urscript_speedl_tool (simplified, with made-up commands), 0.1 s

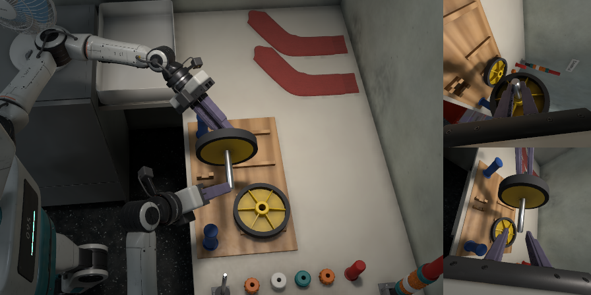R 20 1057 465, 59 63 49, 72 -70 3, 44. L 47 1084 646, 68 41 -61, 54 -84 4, 18. Base. Camera 1303, 3 87 49, 100 -3 0

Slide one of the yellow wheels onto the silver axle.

right: speedl(in_tool([-0.112, -0.022, 0.036, -0.16, -0.27, 0.92]), a=5)
right: rq_move(184)
left: speedl(in_tool([0.023, 0.042, -0.035, 0.08, -0.18, 0.09]), a=5)
left: rq_move(255)
set_base([0.000, 0.000, 0.00])
